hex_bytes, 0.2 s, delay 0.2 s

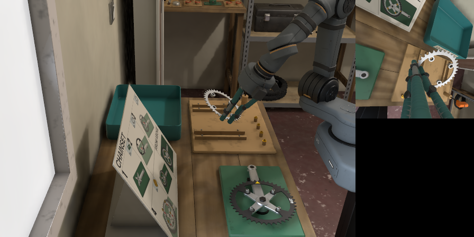R 176 658 1176, -45 88 17, -80 -48 37, 19. Base. Camera 799, 1 49 87, 100 -2 0

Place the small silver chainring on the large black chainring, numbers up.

A146CE7618478C1832FF9800800800
